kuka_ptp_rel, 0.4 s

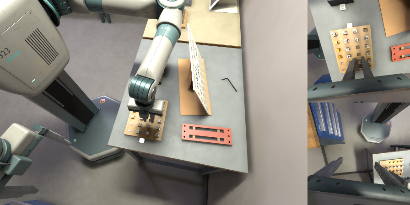R joints 102 58 -77 138 -68 100 -97, 393 -262 1073, 0 0 -100, 0 100 0, 128. L joints 86 23 -97 108 84 -83 11, 535 42 868, -1 0 -100, 97 26 -1, 22. Torso joints 688. Base. Camera 701 -162 1540, -24 38 -89, 89 44 -5

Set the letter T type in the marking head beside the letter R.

L: PTP_REL {A1 -1.26, A2 -1.05, A3 -0.46, A4 -1.51, A5 -1.21, A6 0.61, A7 -0.26}
